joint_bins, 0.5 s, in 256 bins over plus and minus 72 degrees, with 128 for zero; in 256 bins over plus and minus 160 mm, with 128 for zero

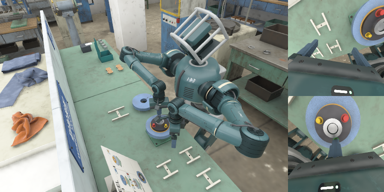R joints 112 14 -104 124 -77 71 39, 282 -1 139, 1 2 -100, 91 -41 0, 0. L joints 117 58 -106 135 -75 86 39, 311 198 178, 1 1 -100, -59 -81 -1, 110. Torso joints 370. Base. Camera 659 649 912, -31 -71 -63, -89 45 -6

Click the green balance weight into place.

130 129 131 128 132 130 127 1 128 128 128 128 128 128 128 255 127 128 128 128
